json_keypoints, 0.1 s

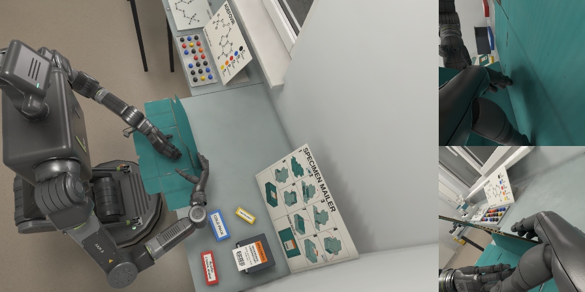R 411 -130 130, -39 91 -16, 92 38 -5, 93, tips 15 -7 124, 21 101 126, 4 102 126, -12 104 121, -28 100 104. L 377 9 15, 75 -4 -66, 1 100 -6, 96, tips 14 11 123, 21 -101 126, 4 -105 126, -13 -105 122, -28 -103 103. Base. Camera 300 -533 1200, 21 37 -90, 95 -30 10
{"right": {"points": [457.2, -239.2, 149.4, 358.9, -151.7, 132.7, 462.9, -108.5, 127.4], "thumb": [14.5, -6.5, 124.5], "index": [21.0, 100.8, 125.8], "middle": [4.0, 101.7, 125.8], "ring": [-12.5, 103.8, 120.9], "little": [-28.2, 100.4, 104.4]}, "left": {"points": [286.1, 13.9, 93.5, 376.9, 66.8, 11.6, 376.2, -49.0, 18.1], "thumb": [14.4, 10.7, 123.4], "index": [21.2, -101.1, 125.8], "middle": [4.1, -104.7, 125.6], "ring": [-13.0, -104.9, 121.8], "little": [-27.8, -102.6, 103.2]}, "base": [0.0, 0.0, 0.000]}

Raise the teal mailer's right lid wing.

{"right": {"points": [427.5, -236.4, 157.5, 334.0, -148.6, 124.9, 437.8, -107.1, 131.0], "thumb": [14.7, -5.9, 124.5], "index": [21.0, 100.1, 126.0], "middle": [4.5, 99.2, 125.8], "ring": [-11.7, 99.5, 121.7], "little": [-28.1, 99.5, 104.7]}, "left": {"points": [286.8, 15.5, 84.2, 376.0, 63.5, 1.6, 375.6, -40.2, 6.1], "thumb": [26.1, 2.2, 126.2], "index": [25.3, -89.2, 128.5], "middle": [4.1, -104.0, 125.6], "ring": [-13.0, -105.0, 121.8], "little": [-28.3, -102.2, 103.0]}, "base": [-0.2, 0.0, 0.000]}
